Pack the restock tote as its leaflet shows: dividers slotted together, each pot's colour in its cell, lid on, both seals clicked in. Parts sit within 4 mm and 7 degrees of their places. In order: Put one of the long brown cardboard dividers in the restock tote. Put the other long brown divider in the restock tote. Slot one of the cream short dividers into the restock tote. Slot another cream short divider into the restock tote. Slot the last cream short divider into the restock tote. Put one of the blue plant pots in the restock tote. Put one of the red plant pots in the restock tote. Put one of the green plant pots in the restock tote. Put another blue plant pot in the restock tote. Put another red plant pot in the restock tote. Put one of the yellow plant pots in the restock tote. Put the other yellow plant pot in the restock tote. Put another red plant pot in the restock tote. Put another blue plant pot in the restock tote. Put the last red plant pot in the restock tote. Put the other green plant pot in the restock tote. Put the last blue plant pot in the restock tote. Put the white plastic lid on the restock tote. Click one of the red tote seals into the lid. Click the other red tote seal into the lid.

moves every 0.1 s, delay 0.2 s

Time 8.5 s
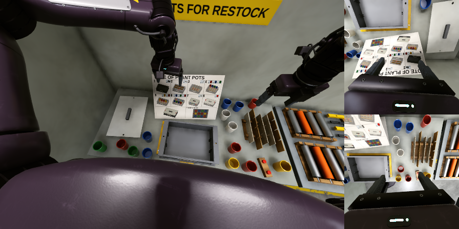C560 R595593314506599510600494497084e617504241 L496605354510598517404505529087e428515310

R531527500513491488462 L484529491518517492460e455523485
R522528505513490488500 L485525488518514494467e457532484
R512530509513489489500 L484520486518511496500e458538481
R504531509513489491500 L482516484518507499500e465536480
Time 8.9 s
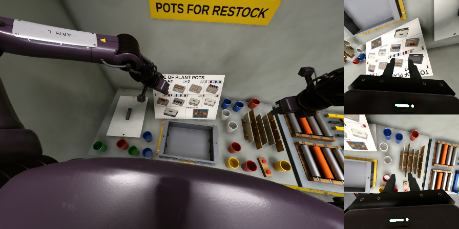C560 R609606315519593531597478507027e626519230 L488619352528589537416504555029e406524305

R498530508512490492500e503515493 L480512482518503502500e469529478
R496526504511492494500 L478509482517500505500
R497522500510495495500 L477506484515498507500
R498517499509497496500 L477502486514496510500
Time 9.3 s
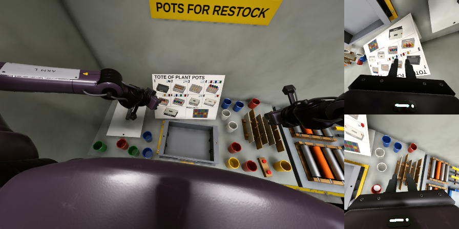C560 R611619319523583550592464517025e629530225 L481625345532576556422489561018e391538296

R500514497509498496500 L477499488513495512500
R501510496509499495500 L481496492514495513500
R502506494508500495500 L486493493514497514500
R503502493508500495500 L499491492514501514500
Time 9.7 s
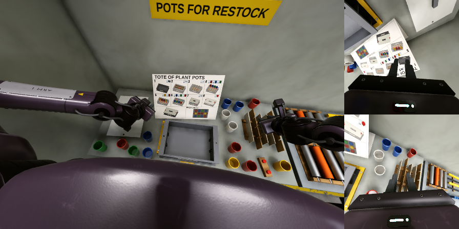C560 R610627319526574562588456515025e629528225 L471626340517567572422464551018e386543291

R503499492508501494500 L513491491512504513500
R503497491507503494500 L522496489507505510500
R501495491506504494500 L523502486501505507500e504541505
R498493491505504493500 L516505486497504505500e495543493
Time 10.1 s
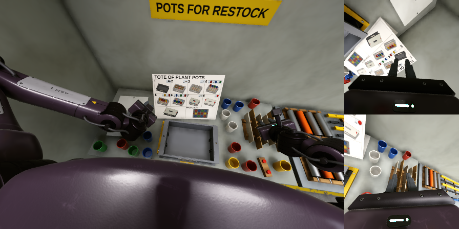C560 R612628316533564569584447509025e629527226 L473623336507554584433441545018e395541301

R495492490504505493500 L509506487496503505500e492538488
R493491491503506494500 L506507489495503505500e491535485
R493492491501506495500 L503507492495503505500
R493494491498507496500 L499507493495504506500
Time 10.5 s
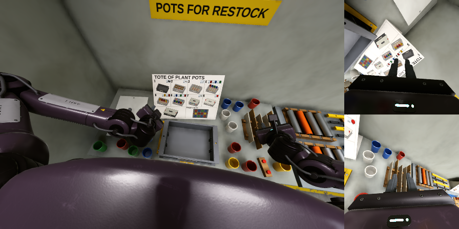C560 R611625312544556570579439500025e630532227 L480625331507559581441437551018e394558299

R495495490496508497500e502536492 L496507494495504507500
R495496489495507499500e500541489 L494507494495504508500
R496496490494507500500e497543484 L493507493495505508500
R498496491493507501500e492549482 L493507493495505508500
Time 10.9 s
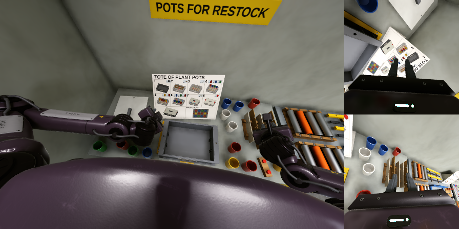C560 R608623308554557562576435494025e631544225 L480628328504566575450436559018e390570291

R501498491492506502500e490546483 L494508493495506508500
R505500492492506503500e487542483 L495508491494507507500
R509499494492506504500e484542482 L497508490494507507500
R513501494492506504500e479543482 L498509488494507507500
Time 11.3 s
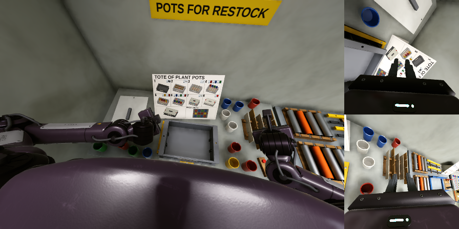C560 R608623304557565550577437494025e629564218 L477632326502572569464436568018e387579281

R518502495492506505500 L499509487494507506500
R523505496492506505500e467548486 L500509486493507506500
R528507498492506506500 L501509485492507505500
R534512500492506507500 L501510485491507504500
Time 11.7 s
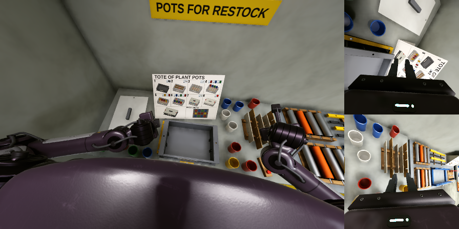C560 R615623303556575536582443493025e620583210 L477636321502579561477441577018e387589270

R538517504493507509500 L500511485491506504500
R539523508492507511500 L498512486490505504500
R538527511492505512500 L496513487490505503500
R535529514493504513500 L493515488489504503500
